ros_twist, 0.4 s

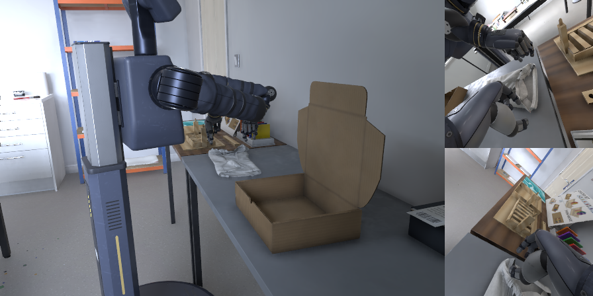R 404 302 71, 0 0 -100, 30 96 0, 19, tips 15 23 124, 15 71 126, 6 43 74, -10 40 66, -22 39 59. L 576 234 71, 0 0 -100, 99 13 0, 18, tips 15 -24 124, 15 -70 125, 6 -44 74, -10 -41 66, -22 -39 59. Base. Camera -264 -1088 433, 45 86 -25, 88 -47 -4

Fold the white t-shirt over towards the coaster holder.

right_twist: {linear: {x: 0.000, y: -0.003, z: 0.004}, angular: {x: 0.00, y: 0.00, z: -0.02}}
right_gripper: {position: 0.018}
right_thumb: {thumb_x: 0.000, thumb_y: 0.000, thumb_z: 0.000}
right_index: {index_x: 0.000, index_y: 0.000, index_z: 0.000}
right_middle: {middle_x: 0.000, middle_y: 0.000, middle_z: 0.000}
right_ring: {ring_x: 0.000, ring_y: 0.000, ring_z: 0.000}
right_little: {little_x: 0.000, little_y: 0.000, little_z: 0.000}
left_twist: {linear: {x: 0.001, y: -0.003, z: 0.004}, angular: {x: 0.00, y: 0.00, z: 0.08}}
left_gripper: {position: 0.018}
left_thumb: {thumb_x: 0.000, thumb_y: 0.000, thumb_z: 0.000}
left_index: {index_x: 0.000, index_y: 0.000, index_z: 0.000}
left_middle: {middle_x: 0.000, middle_y: 0.000, middle_z: 0.000}
left_ring: {ring_x: 0.000, ring_y: 0.000, ring_z: 0.000}
left_little: {little_x: 0.000, little_y: 0.000, little_z: 0.000}
cmd_vel: {linear: {x: 0.000, y: 0.000}, angular: {z: 0.000}}
